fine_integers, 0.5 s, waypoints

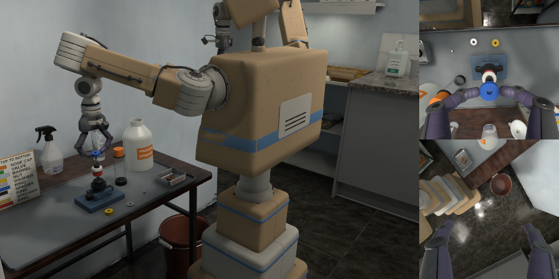R 355 -255 401, 0 0 -100, 79 -61 0, 126, tips 0 -74 146, 0 74 147. L 433 309 179, 0 0 -100, 0 100 0, 29, tips 0 24 130, 0 -22 131. Base. Camera -536 884 645, 60 -72 -35, -76 -64 2
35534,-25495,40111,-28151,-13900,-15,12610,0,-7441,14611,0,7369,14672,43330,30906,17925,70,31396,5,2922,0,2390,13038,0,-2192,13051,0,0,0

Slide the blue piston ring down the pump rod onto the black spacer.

35528,-25493,40114,-28153,-13901,-21,12610,0,-7436,14613,0,7361,14675,43269,30948,14925,98,31381,-7,1409,0,2145,12958,0,-1763,12907,15,1,1
